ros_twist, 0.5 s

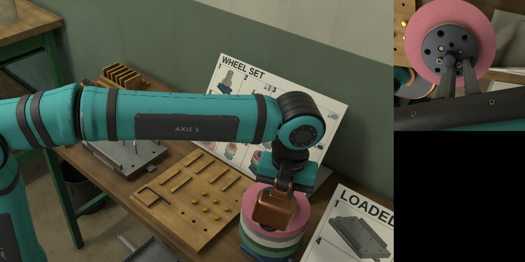R 357 -529 1008, 0 -1 -100, 11 -99 1, 14. Base. Camera -211 -608 1644, 70 34 -62, 44 -90 0

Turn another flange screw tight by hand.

twist: {linear: {x: 0.008, y: -0.010, z: -0.001}, angular: {x: 0.00, y: 0.01, z: 2.01}}
gripper: {position: 0.014}
cmd_vel: {linear: {x: 0.000, y: 0.000}, angular: {z: 0.000}}
